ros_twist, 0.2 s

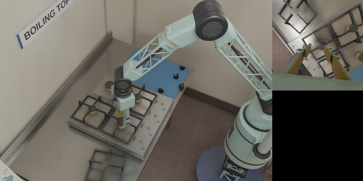R 709 358 995, 0 -2 -100, 79 -61 1, 62. Camera 269 1171 2376, 26 -57 -78, -89 -45 3

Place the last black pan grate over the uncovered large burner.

twist: {linear: {x: -0.024, y: 0.261, z: -0.022}, angular: {x: -0.01, y: 0.03, z: 0.17}}
gripper: {position: 0.062}
